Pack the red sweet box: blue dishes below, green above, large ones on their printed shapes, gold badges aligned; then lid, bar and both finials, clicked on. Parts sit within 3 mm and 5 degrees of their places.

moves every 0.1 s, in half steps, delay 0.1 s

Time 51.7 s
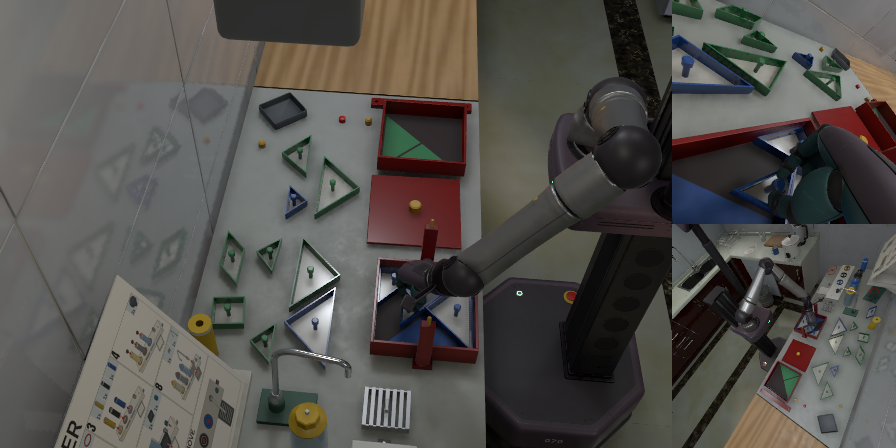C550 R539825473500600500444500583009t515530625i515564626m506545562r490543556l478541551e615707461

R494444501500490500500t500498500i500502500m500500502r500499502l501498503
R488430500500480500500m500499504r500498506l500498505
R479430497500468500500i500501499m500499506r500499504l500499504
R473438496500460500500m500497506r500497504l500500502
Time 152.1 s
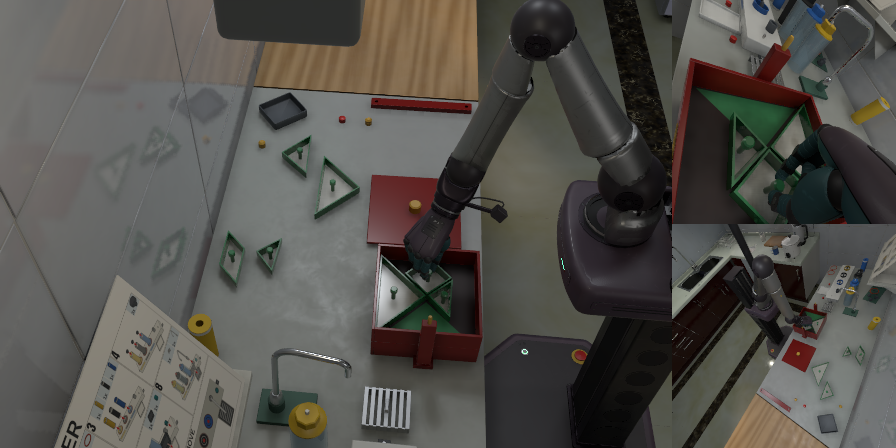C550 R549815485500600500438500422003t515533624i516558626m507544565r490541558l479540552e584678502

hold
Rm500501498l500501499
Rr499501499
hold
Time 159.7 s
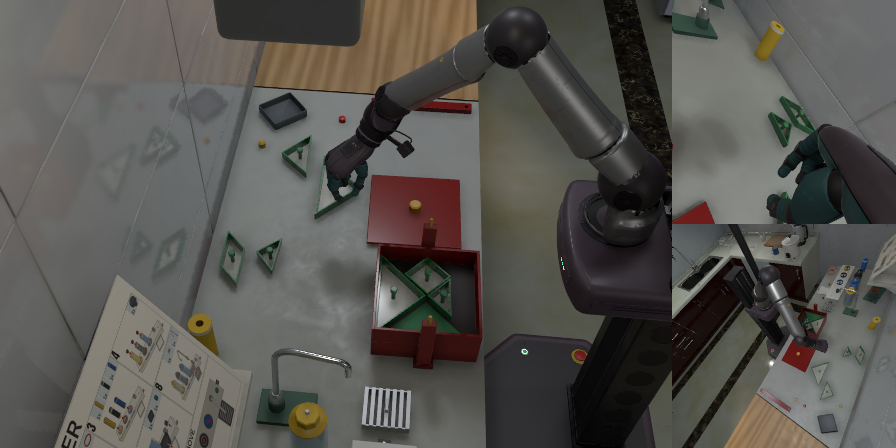C550 R506804533501600499409500460010t515529624i515565625m507544574r490540566l479539559e575688509

R464536639500532502500
R471548630500530502500
R479556618500526502500
R487560589502518502500
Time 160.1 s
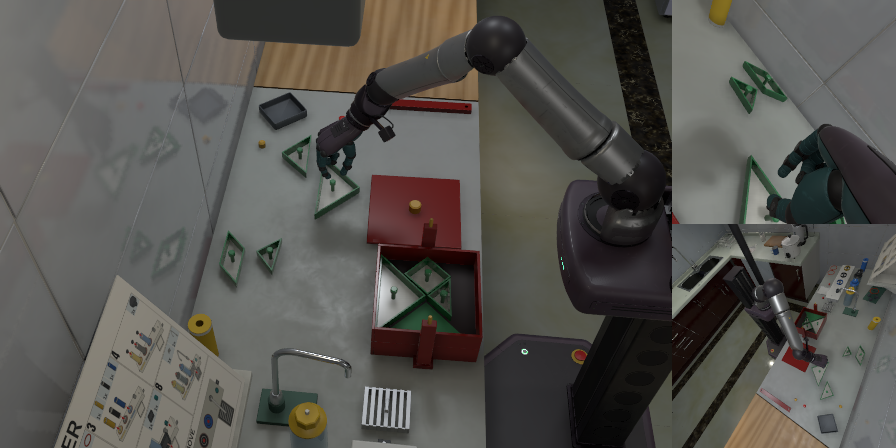C550 R500812556500600499403500476010t515529624i515565625m507544574r490540566l479539559e569699517

R492554558502512500500
R498538531
R500520512
R501506504500502502500
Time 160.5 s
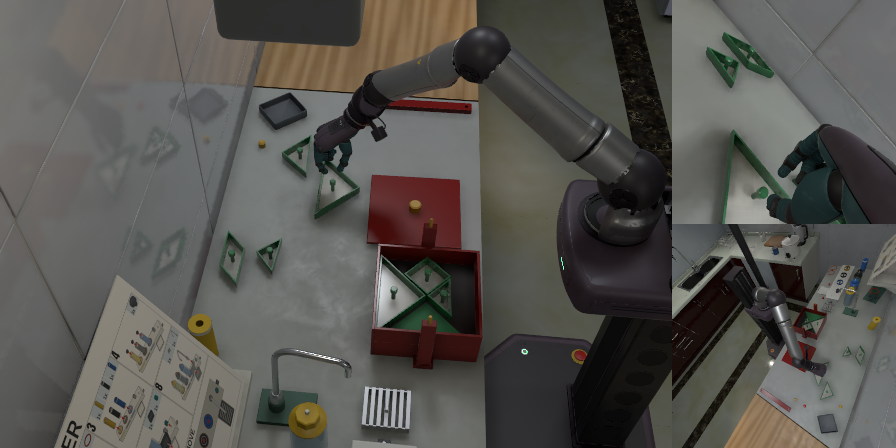C550 R499818562501600500402501480010t515529624i515565625m507544574r490540566l479539559e567706521

hold
hold
hold
hold
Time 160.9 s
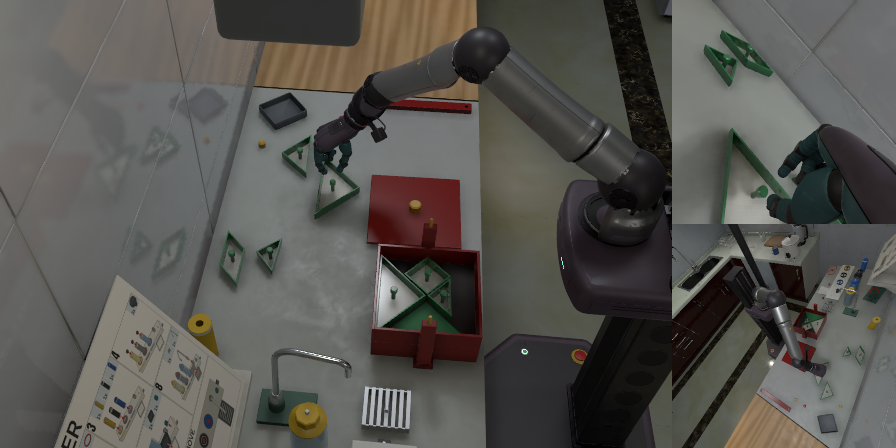C550 R499818562500600500402500480010t515529624i515565625m507544574r490540566l479539559e567706522

hold
hold
R502498498
hold
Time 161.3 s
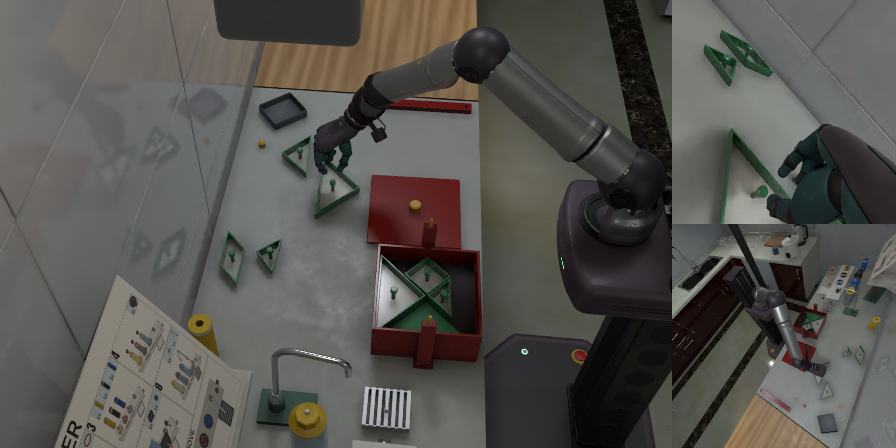C550 R499818562500600500402500480010t515529624i515565625m507544574r490540566l479539559e567706522

hold
R504510497e501506508
R504522497e499512510
R504538497e496522515
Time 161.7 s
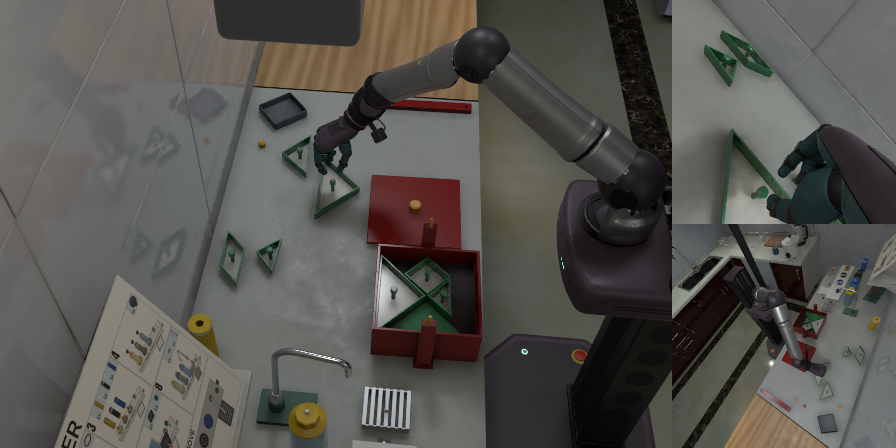C550 R500820562500600500402500480010t515529624i515565625m507544574r490540566l479539559e567707522

R502544498e492530515
R502542498502500500500e490530512
R502536500t500505500i500495500e494526511
R502524500
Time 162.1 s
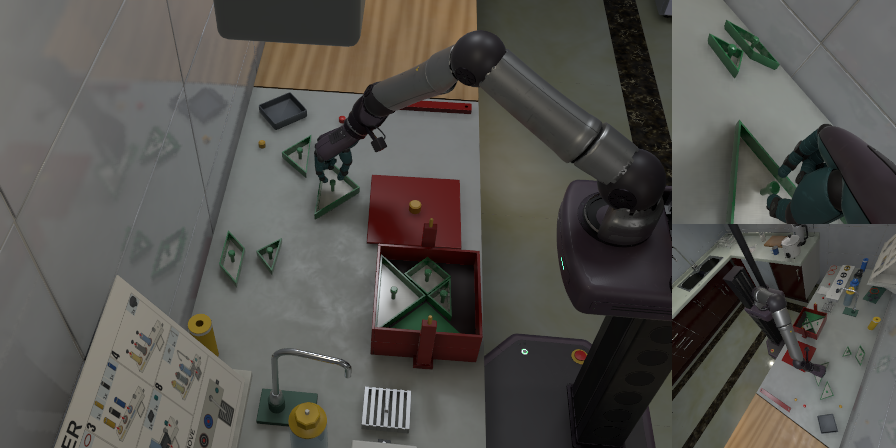C550 R499826562500600500402500480009t515530625i515564625m507544574r490540566l479539559e566711524

Rt500505500i500495500
Rt500505500i501495500
Rt500502499i500497499
Rt501507498i501493498m500500499r500500498l500500499
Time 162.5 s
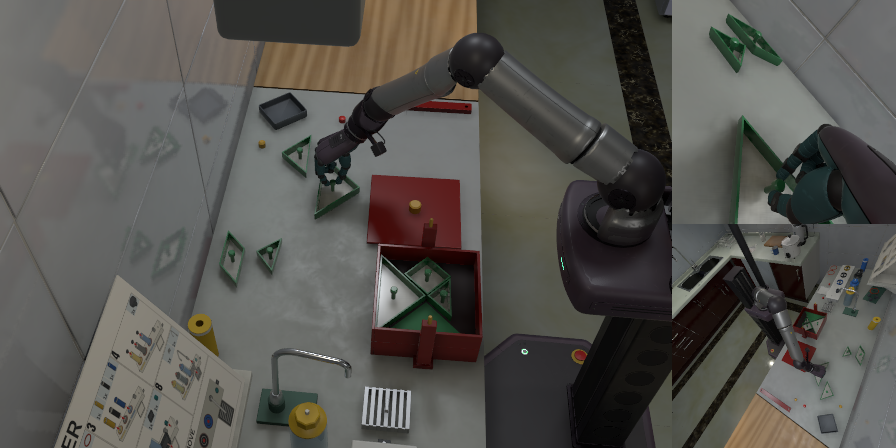C550 R499828562500600500402500480004t515533625i516560626m507544574r490540566l479539559e566712525

Rt501509497i501491497m500500497r500500497l500500497
Rt501508497l501500497
Rt501509497m500500497r500500497
Rm500500497r500500497l501501498
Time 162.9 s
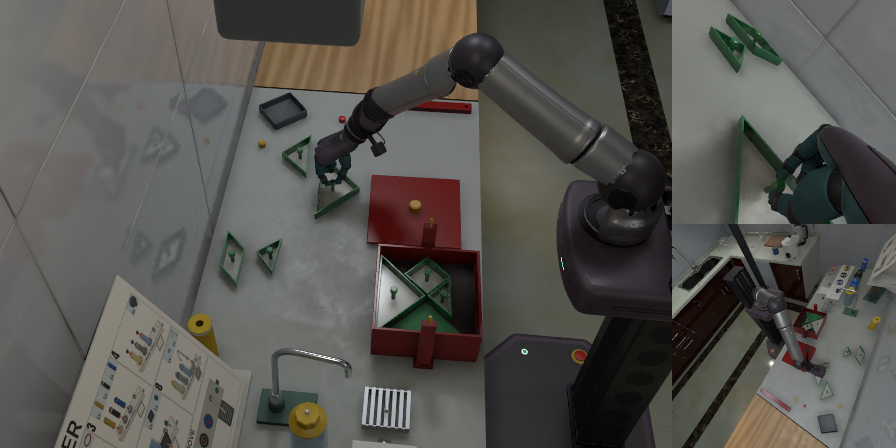C550 R500828562500600500402500480003t515534624i516560625m507544571r490540563l479539556e566712525

Rm500500497l500500498
R502496498m500500497r500500497l500500498
R502484498m500500497l500500498
R502464498
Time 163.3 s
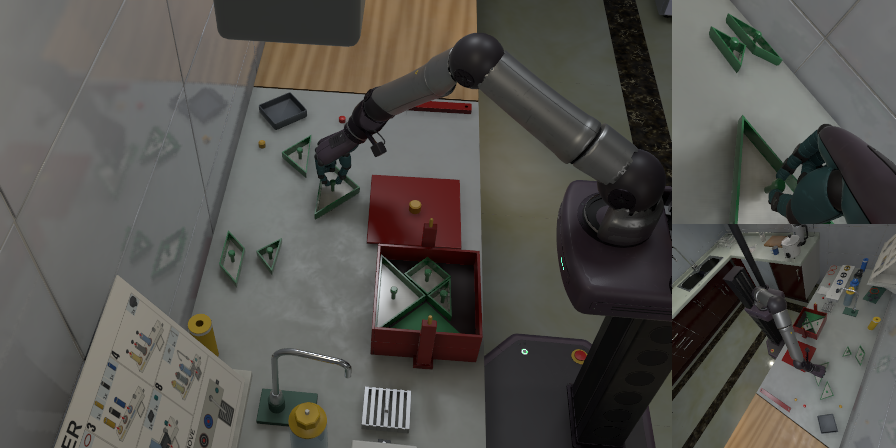C550 R500828561500600500402500480003t515534624i516560625m507544567r490540560l479540554e566712525

R501436496500498500500m500500497r500501497l500501498
R505412491500496500500
R512394472500488500500i502491497m500500497
R523386452500480500500
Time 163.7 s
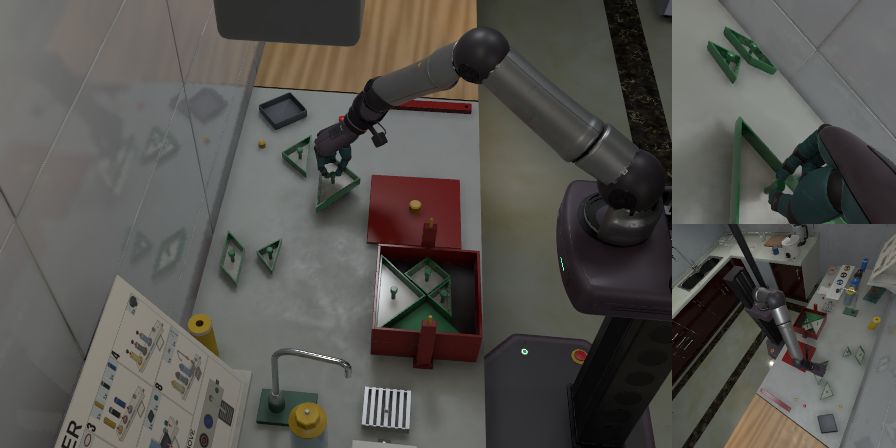C550 R500814560500600501403500477003t515534624i516560625m507544564r490541557l478540552e568704521

R536394426498468500500m500501498r500501499l500501499
R545410406498460500500
R553430393500452500500e543428459
R554446385500450500500r499502499e541436462
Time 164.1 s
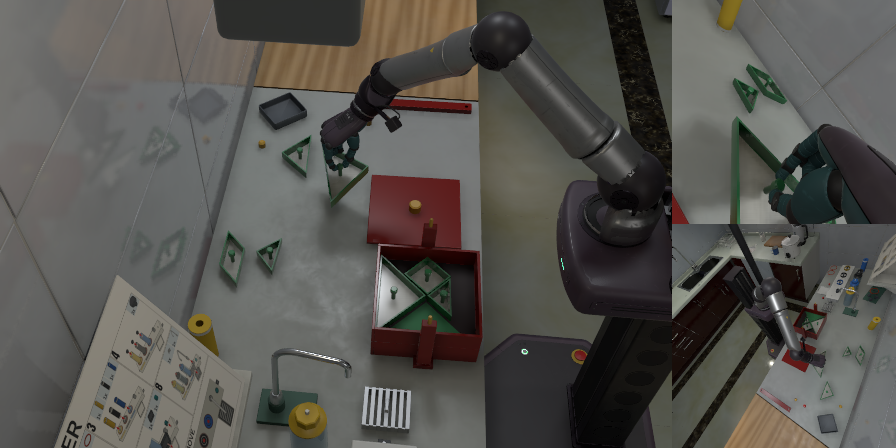C550 R506802548499600500408500461003t515534624i516559625m507545562r490542556l478541551e574691514

R555456383500448498500e537444462
R555464381500448498500e535452463
R555470381500448498500
R555474381498448500500
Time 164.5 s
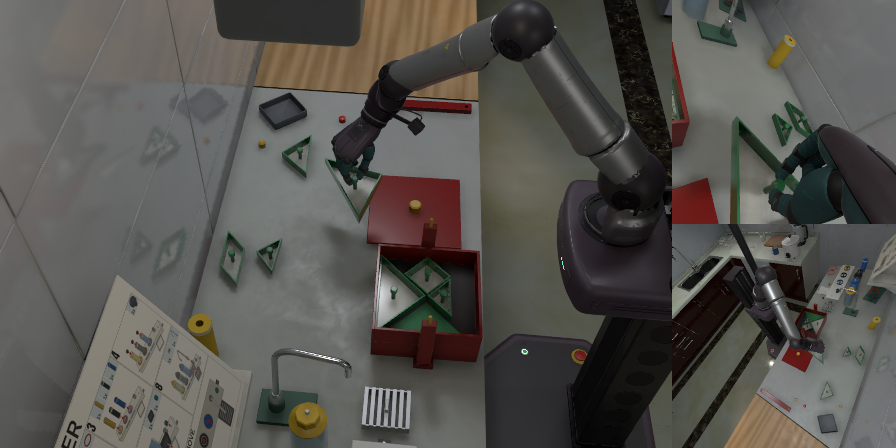C550 R514796530500600501422500437003t515534624i516559625m507545562r489543556l478542551e580683508

R555478381498448500500
R555480383498448500500
R555484383500448498500
R555486383500448498500
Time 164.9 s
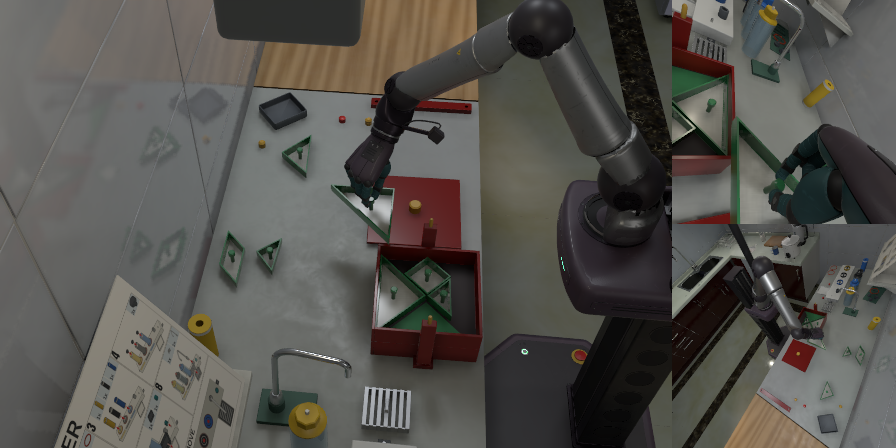C550 R522793511499600500442500418003t515534624i516559625m507545562r489543556l478542551e585677501

R555488383500448498500
R555490383498448500500
R555494383498448500500
R555496383498450500500
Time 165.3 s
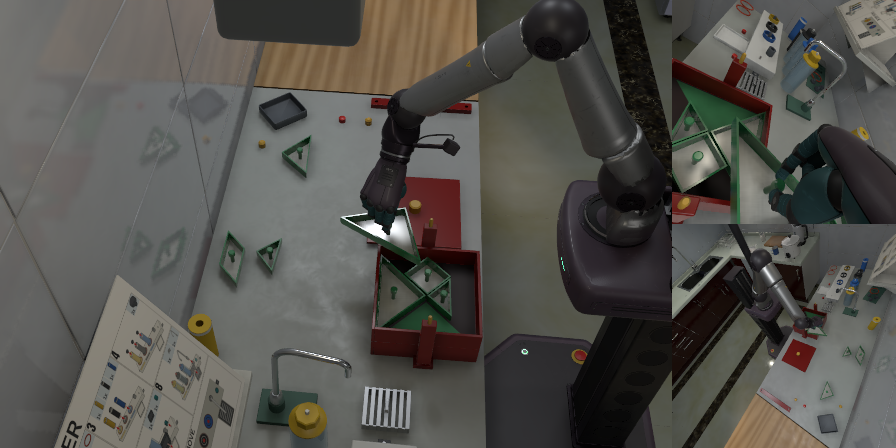C550 R530791493499600500467500406003t515534624i516559625m507545562r489543556l478542551e588674495

R556500385500450498500
R556504385500450498500e510492470
R556510385500448500500e502496471
R554518387500450500500t502508498e494502473
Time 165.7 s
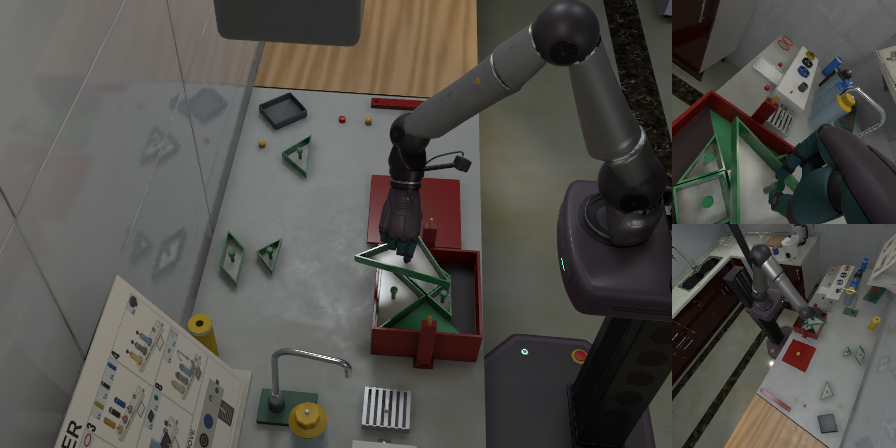C550 R539792472500600500497500400003t515534624i516559625m507545562r489543556l478542551e590672490

R551530395498454500500
R545540408498460500500
R533546435498470500500
R522542458500482500500
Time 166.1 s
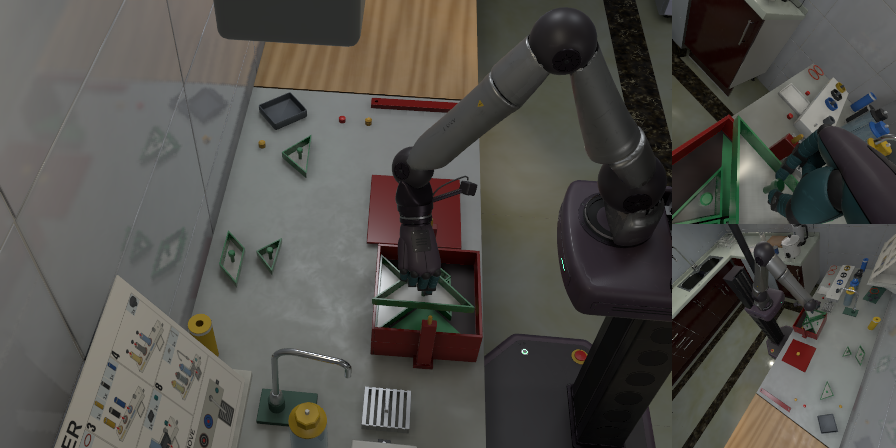C550 R545799459500600500518500402003t516534624i516559625m507545562r489543556l478542551e587674486

R513530480
R507516493500496500500
hold
hold
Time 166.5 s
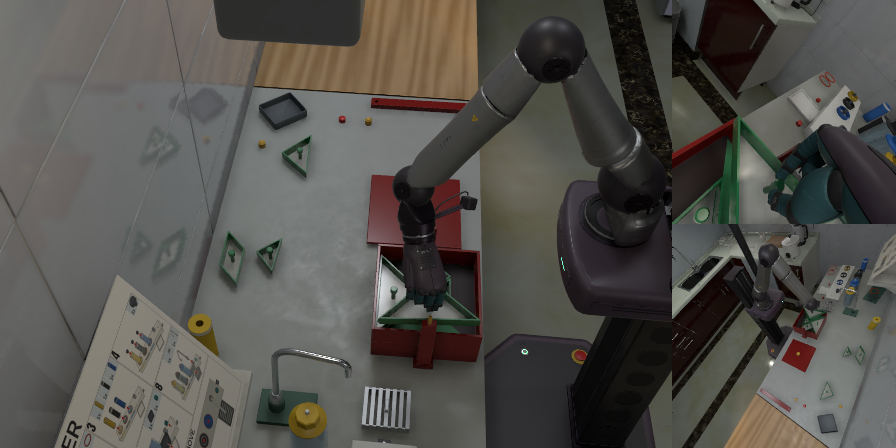C550 R546802457500600500521500402003t516534624i516559625m507545562r489543556l478542551e584676485

hold
hold
hold
hold
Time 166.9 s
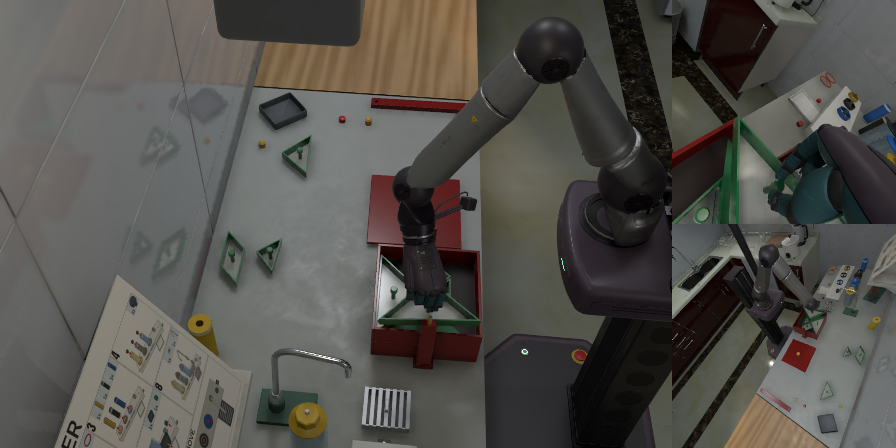C550 R546802457500600500521500402003t516534624i516559625m507545562r489543556l478542551e583676485

R503498504
hold
hold
R501502504500506500500
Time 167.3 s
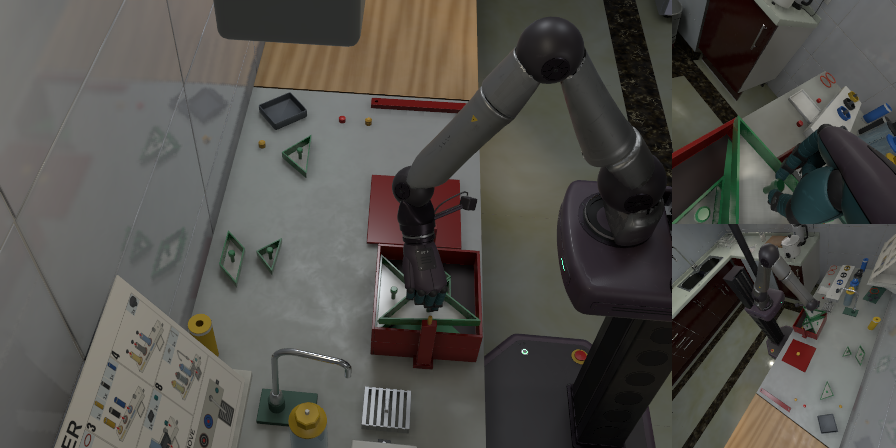C550 R546802457500600500521500402003t516534624i516559625m507545562r489543556l478542551e584676485

R500508502500510500500
R500514502500510500500
R502518502
R502520500500504500500
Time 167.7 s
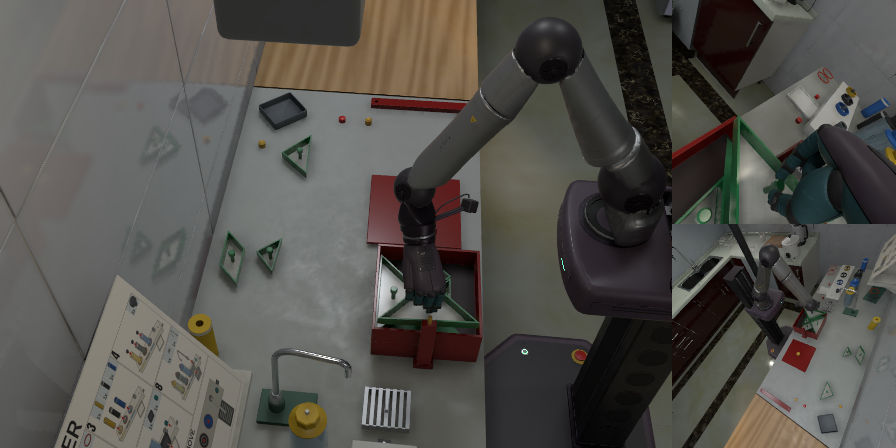C550 R546804457500600500517500401003t516534624i516559625m507545562r489543556l478542551e583677486

R502520498
R501520494
R501520494
R501520494
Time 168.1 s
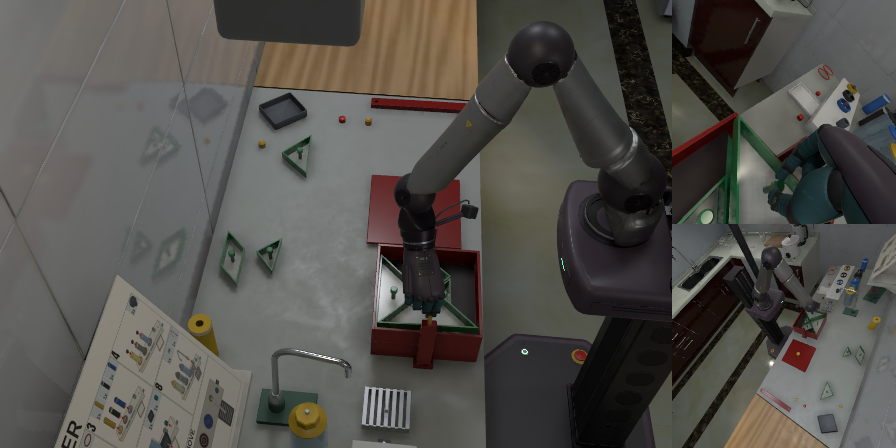C550 R546808456500600500516500401003t516534624i516559625m507545562r489543556l478542551e580679486

R502520498
R502520500
R503522504
R503522504
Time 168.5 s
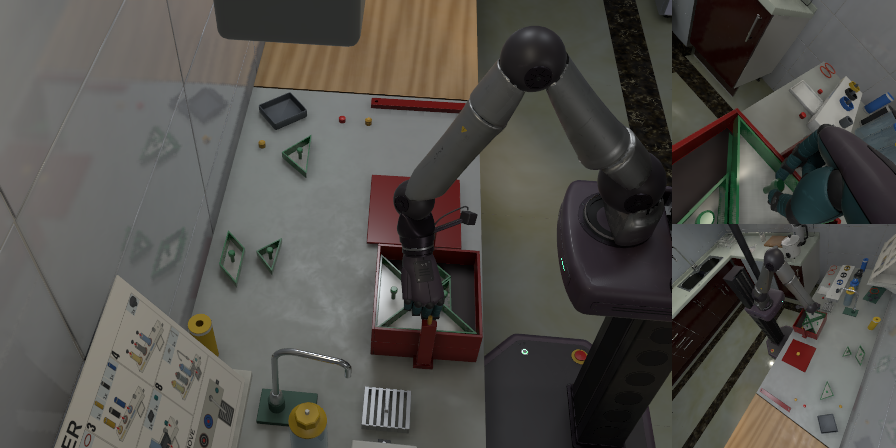C550 R546811456500600500516500401003t516534624i516559625m507545562r489543556l478542551e577681486

R503522504
R502518502
R502516502
R502510502t502509498
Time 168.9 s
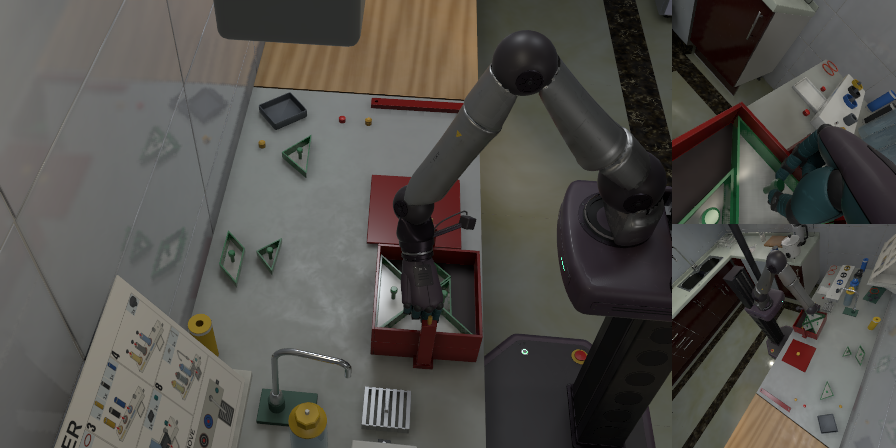C550 R546814456501600500516500401003t516534624i516559625m507545562r489543556l478542551e575683486

R502506502
hold
hold
Rt502507498i500494498
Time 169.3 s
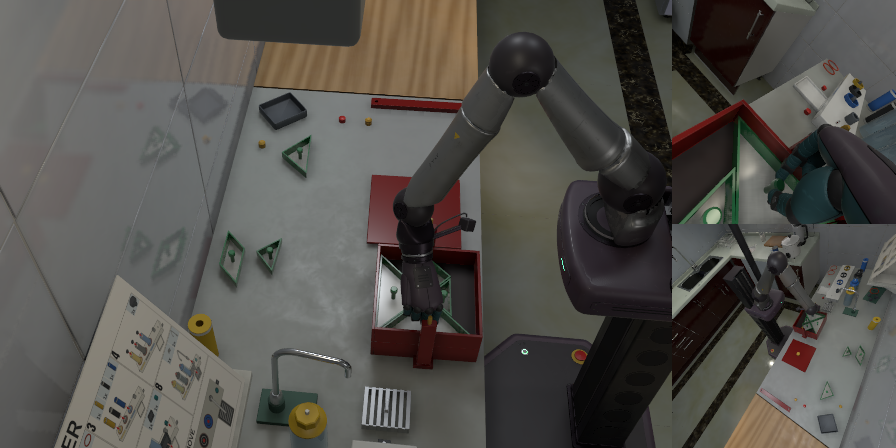C550 R546815456500600500516500401003t516534625i516559625m507545562r489543556l478542551e574684486

R502498502t501502499i500498499
Rt500499500i500501500
R502496502t500497500i500503500
R502484502t500497500i500503500
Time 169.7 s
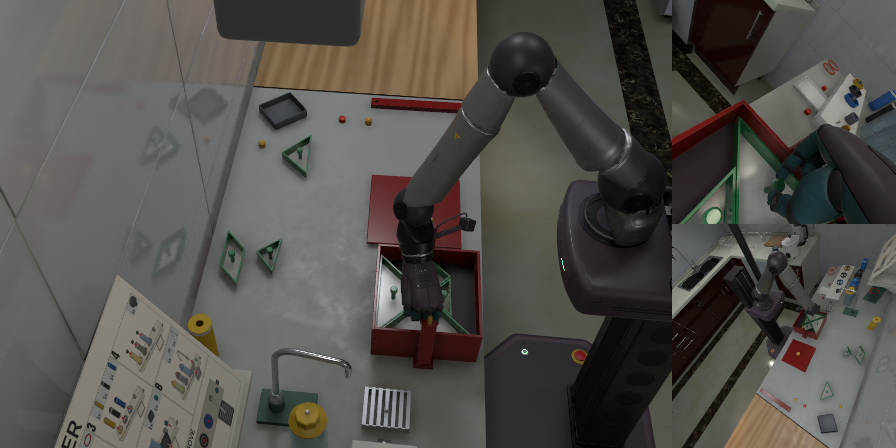C550 R546815456500600500516500401007t516532624i516562625m507545562r489543556l478542551e574684486

R502466502t500499500i500501500
R502436502t500497500i500502500m500499503r500498502l500499502
R500412502m500499504r500499504l500499503
R491390507498502502500i499502500m499499508r500498507l501498506e576442497
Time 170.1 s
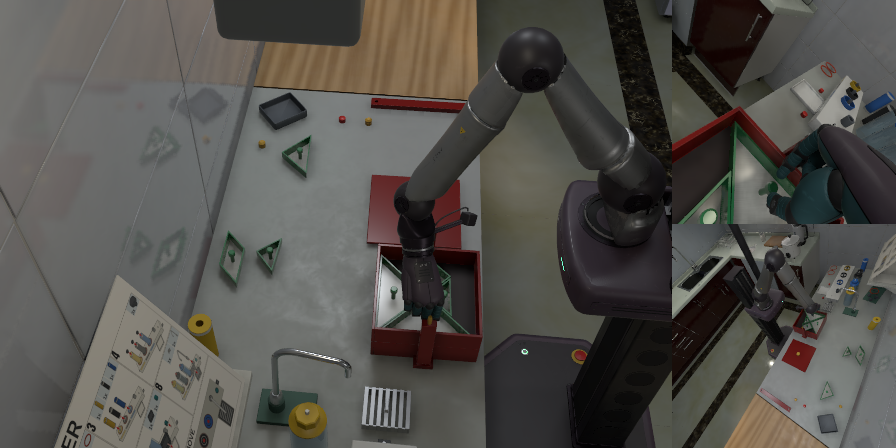C550 R546807456500600500516500401010t516529624i516564625m507544565r490542558l478541552e580679485

R474384516499504504500m499500505l501500504e577448501
R442406533499510508500m500500503r500500504l501500502e546470511
R410440550499516510500m500500502r500500502l500500502
R386472561498520512500m500500502r500500502
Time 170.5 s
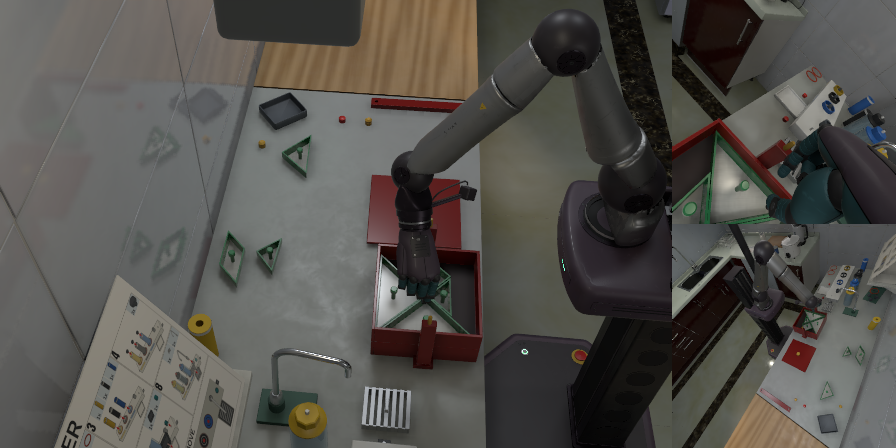C550 R536792461496600500510500401011t516529624i515565625m506544570r490541564l478540557e589673486

R374490567498522514500m500500502
R370500568498522516500m500500502r500500502l501500502
R371504570500522516500m500500502r500499501
R370508568501524518500m500500502
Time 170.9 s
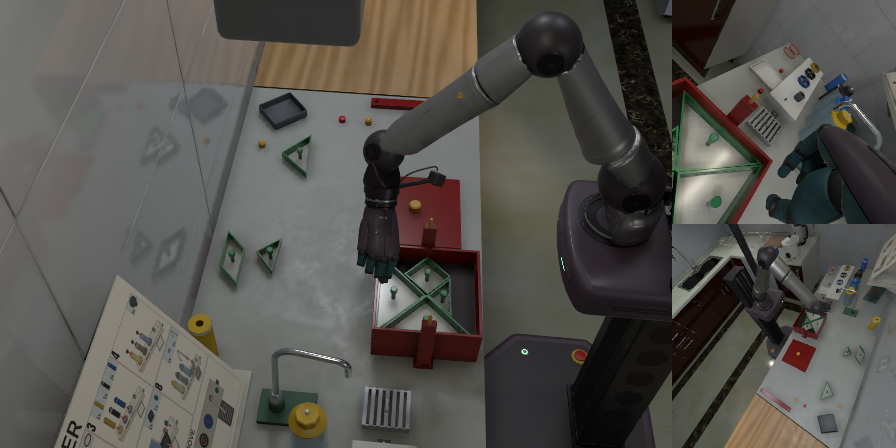C550 R516792471488599500498500400011t516529624i515565625m506544572r490541566l479540559e582678489

R371510570501524518500m500500502r500499501l500499501
R370512568501524518500e446552530
R372514567503522518500e446558530
R372516567503522518500
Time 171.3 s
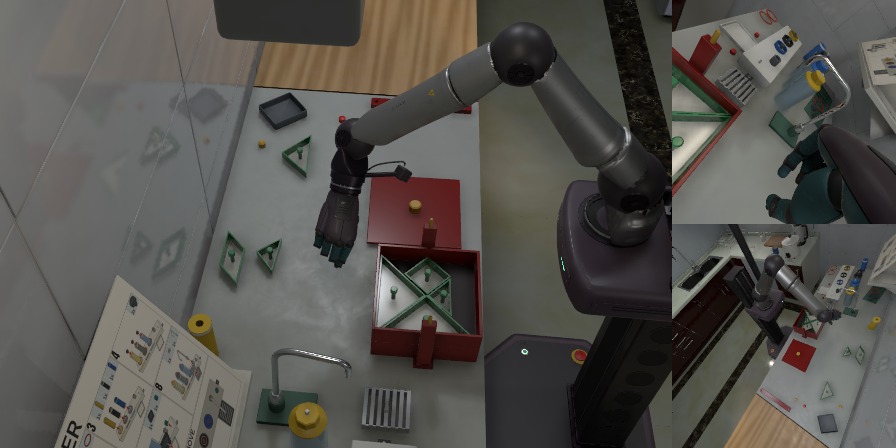C550 R497793481481598502487500401011t516529624i515565625m506543574r490540566l478539560e573685494

R372520567503522518500
R370524568502524516500
R372528565504522516500
R372532565504522516500
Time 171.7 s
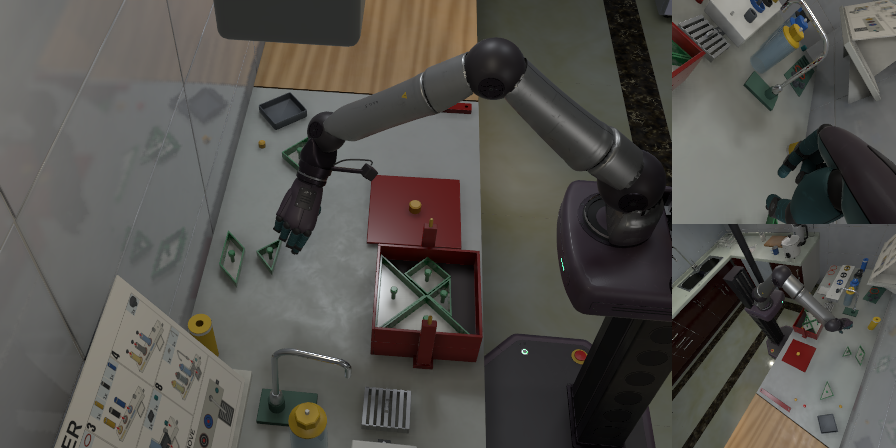C550 R477797492474596507475500403011t516529624i515565625m506543574r490540566l478539560e564697497

R374538563505522518500
R378546562505522518500e445612526
R381556560505522518500e449624526
R394570552504520516500e453634523
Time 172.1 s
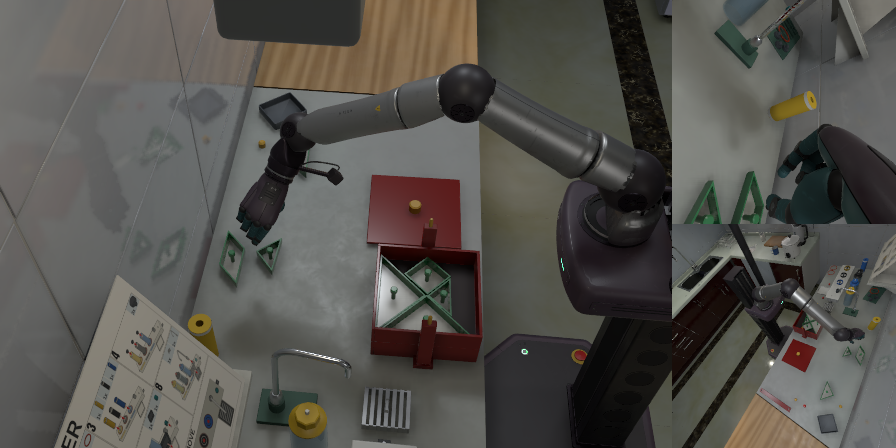C550 R455805503466593513463500407011t516529624i515565625m506543574r490540566l478539560e556713500

R409580544504516512500e462642518
R438576529503510510500
R464564517503506506500
R485542508
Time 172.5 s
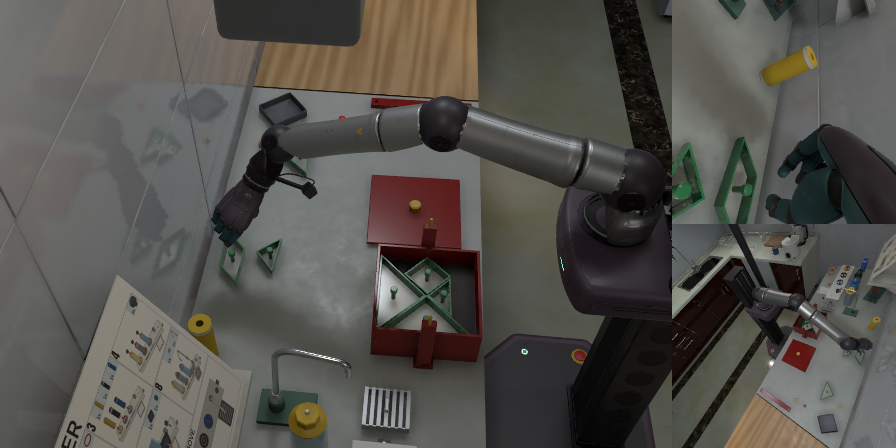C550 R445815508464592516458500409011t516529624i515565625m506543574r490540566l478539560e550732503

hold
hold
hold
hold
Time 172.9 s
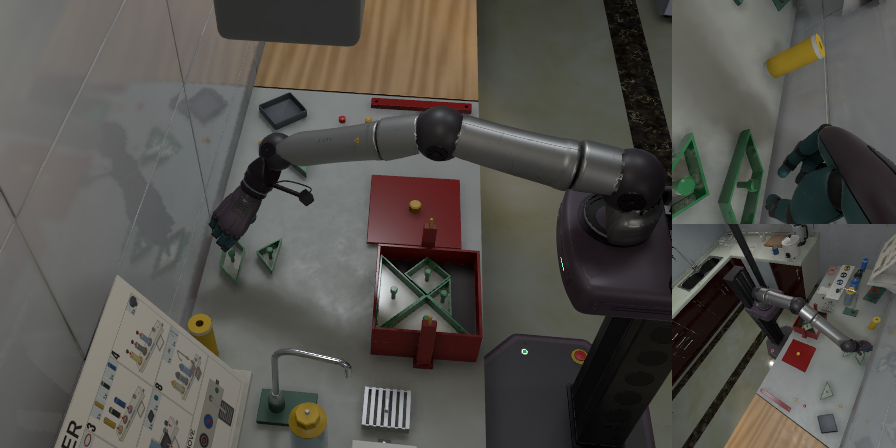C550 R444818508463591517458500409011t516529624i515565625m506543574r490540566l478539560e550735503

hold
hold
hold
hold
